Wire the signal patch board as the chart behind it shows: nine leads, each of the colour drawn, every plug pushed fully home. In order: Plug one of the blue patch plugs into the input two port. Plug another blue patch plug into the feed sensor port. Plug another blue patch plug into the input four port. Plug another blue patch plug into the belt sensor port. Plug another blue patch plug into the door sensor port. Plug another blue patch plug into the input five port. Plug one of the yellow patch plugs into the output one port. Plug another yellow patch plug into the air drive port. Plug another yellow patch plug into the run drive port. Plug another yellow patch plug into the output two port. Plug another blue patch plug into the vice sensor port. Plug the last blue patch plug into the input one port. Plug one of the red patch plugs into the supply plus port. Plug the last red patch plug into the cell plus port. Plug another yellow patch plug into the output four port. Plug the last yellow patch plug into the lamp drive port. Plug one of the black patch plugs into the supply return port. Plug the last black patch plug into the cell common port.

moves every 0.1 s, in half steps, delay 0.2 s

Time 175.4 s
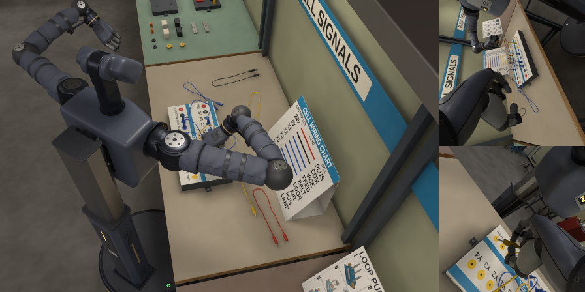C552 R492808477481597514416491446000t518536605i520557608m507545562r490543556l478542551e549751415 L390778600552582523455503589012t518472607i517433608m506457575r490460566l478461560e313749550

R433528566539480523500
R438540563537480523500
R449556554536482523500
R458568543532486518500
R474564527521492511500
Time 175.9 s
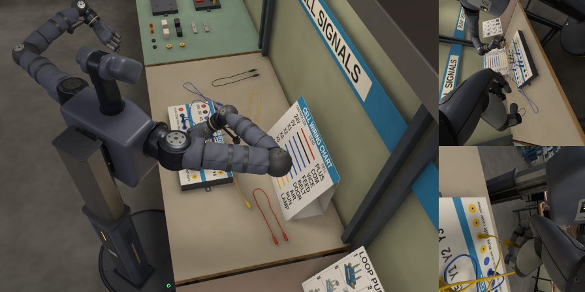C552 R474817495457581539429497430000t518536605i520557608m507545562r490543556l478542551e551760431 L390778600552582523455503589012t518472607i517433608m506457575r490460566l478461560e313749550

R489550511
R496532503t502513493i502486491
R498518502500500500500t501512494i501487493
R498508502t501508497i501492496
R498504500t501507497
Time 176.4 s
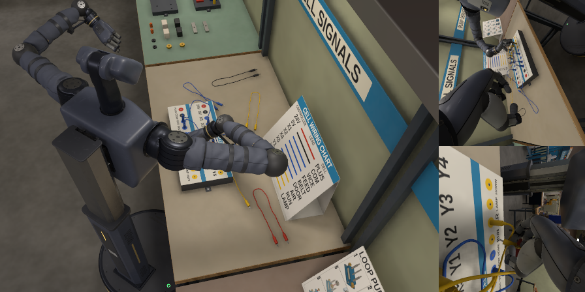C552 R470828499452575545432500427000t518536605i520556608m507545562r490543556l478542551e549767435 L390778600552582523455503589012t518472607i517433608m506457575r490460566l478461560e313749551

R500502500
Rt501508497
hold
hold
R500508502
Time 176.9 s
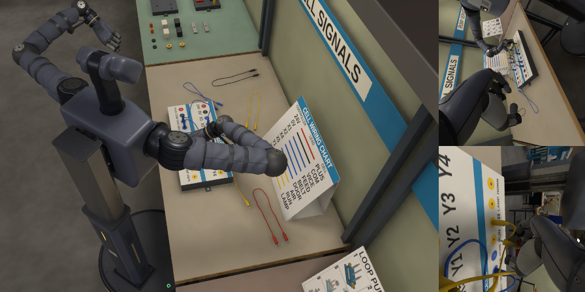C552 R470829499452575545432500427000t517535606i519556608m507545562r490543556l478542551e549767436 L390778600552582523455503589012t518472607i517433608m506457575r490460566l478461560e313749551

R500514502
R500512502
R498506502
R494504501
R494504501
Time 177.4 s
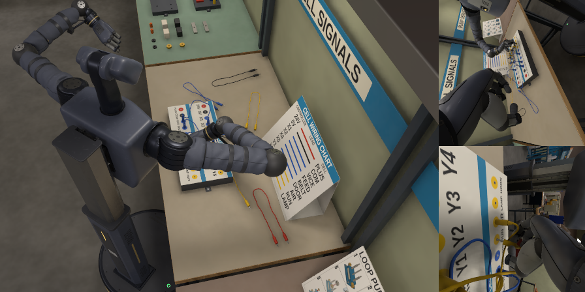C552 R470831500452575545432500427000t517535606i519556608m507545562r490543556l478542551e549768436 L390778600552582523455503589012t518472607i517433608m506457575r490460566l478461560e313749551

R494504503
R492506503
R490506501
R492506501
R500506502
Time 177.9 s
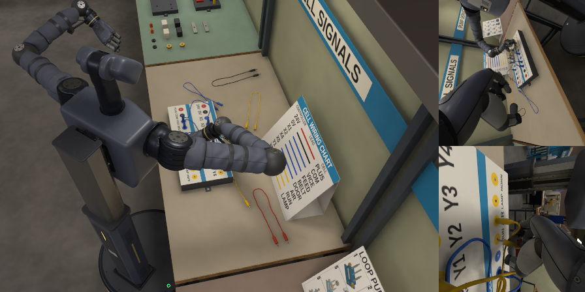C552 R468832500452575545432500427000t517535606i519556608m507545562r490543556l478542551e549769438 L390778600552582523455503589012t518472607i517433608m506457575r490460566l478461560e313749551

R506504501
R508502499509500509500
R507500495518500518500
R507498493521500523500
R509498493520500521500
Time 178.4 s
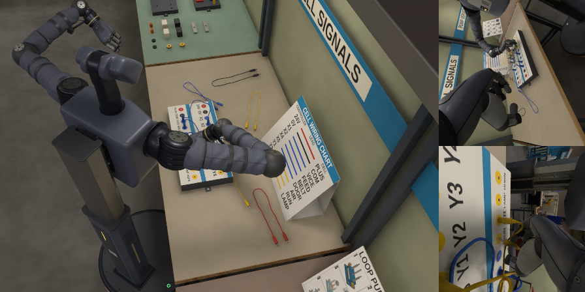C552 R469833500447569549432500427000t517536606i519556608m507545562r490543556l478542551e548771434 L390778600552582523455503589012t518472607i517433608m506457575r490460566l478461560e313749550

R509500493513500512500t502509496i502491495
R509500493503500504500t502511495i502489494
R509502491t502512493i501487492
R511504491t503514492i501485490
R511506495t503516491i500484488
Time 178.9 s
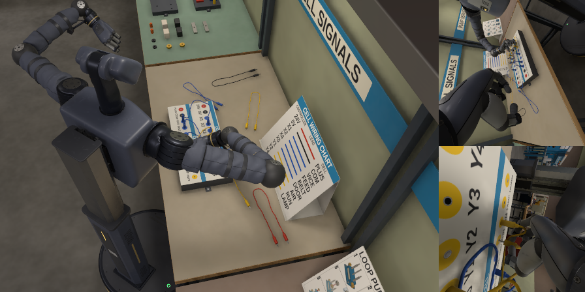C552 R470832498440558555432500427000t516536606i522557609m507545562r490543556l478542551e548772427 L390778600552582523455503589012t518472607i517433608m506457575r490460566l478461560e313749550

R506506501i501483488
hold
R498504500
hold
hold
